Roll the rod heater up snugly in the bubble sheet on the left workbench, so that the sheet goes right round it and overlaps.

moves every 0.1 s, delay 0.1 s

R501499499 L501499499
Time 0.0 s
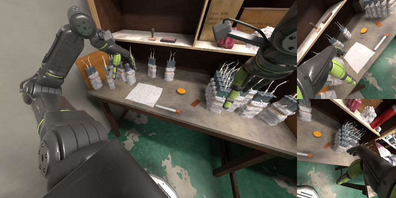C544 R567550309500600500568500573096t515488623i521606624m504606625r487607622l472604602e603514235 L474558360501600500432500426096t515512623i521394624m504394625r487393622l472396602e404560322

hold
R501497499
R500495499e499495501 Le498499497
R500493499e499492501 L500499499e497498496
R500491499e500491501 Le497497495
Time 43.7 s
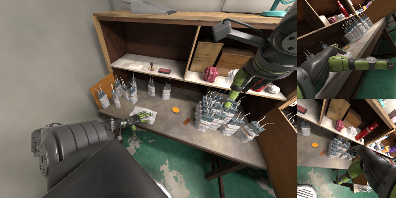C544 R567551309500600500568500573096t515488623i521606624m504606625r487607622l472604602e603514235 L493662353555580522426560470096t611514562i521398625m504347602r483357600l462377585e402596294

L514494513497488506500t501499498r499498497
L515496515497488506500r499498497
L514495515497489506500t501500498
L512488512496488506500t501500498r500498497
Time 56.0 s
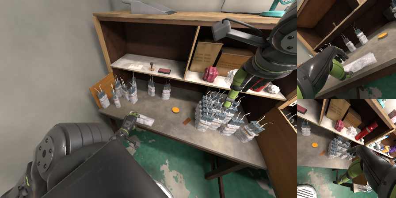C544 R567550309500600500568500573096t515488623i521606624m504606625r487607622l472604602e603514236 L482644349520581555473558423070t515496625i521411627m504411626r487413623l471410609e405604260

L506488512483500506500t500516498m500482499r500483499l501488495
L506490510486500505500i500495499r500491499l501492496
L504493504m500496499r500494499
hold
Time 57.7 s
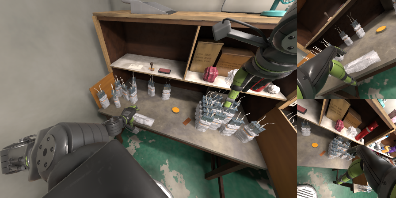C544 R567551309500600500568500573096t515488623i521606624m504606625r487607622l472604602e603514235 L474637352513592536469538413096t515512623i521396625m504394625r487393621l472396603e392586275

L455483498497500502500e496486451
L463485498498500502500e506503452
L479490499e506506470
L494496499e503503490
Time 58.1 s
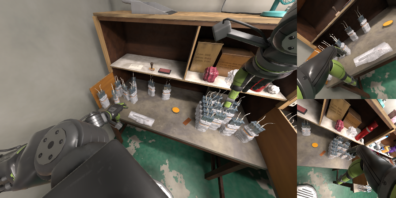C544 R567550309500600500568500573096t515488623i521606624m504606625r487607622l472604602e603514236 L457631351511594532468534411096t515512623i521396625m504394625r487393621l472396603e393583258

Le501502498
L501500500
hold
hold
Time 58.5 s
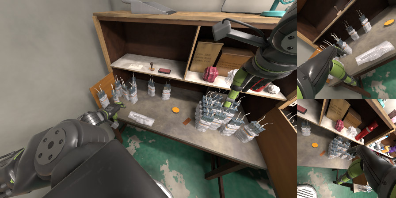C544 R567551309500600500568500573096t515488623i521606624m504606625r487607622l472604602e603514235 L456631351511594532468534411096t515512623i521396625m504394625r487393621l472396603e393583257

hold
hold
hold
hold
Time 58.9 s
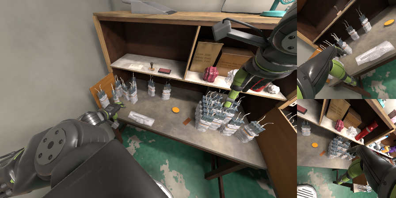C544 R567550309501600500568500573096t515488623i521606624m504606625r487607622l472604602e603514236 L456631351511594532468534411096t515512623i521396625m504394625r487393621l472396603e393583257

hold
hold
hold
hold
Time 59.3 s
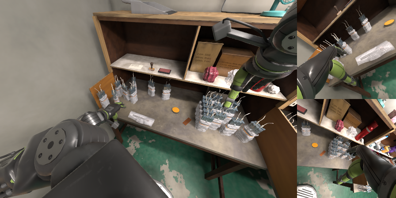C544 R567550309501600500568500573096t515488623i521606624m504606625r487607622l472604602e603514236 L456631351511594532468534411096t515512623i521396625m504394625r487393621l472396603e393583257

done
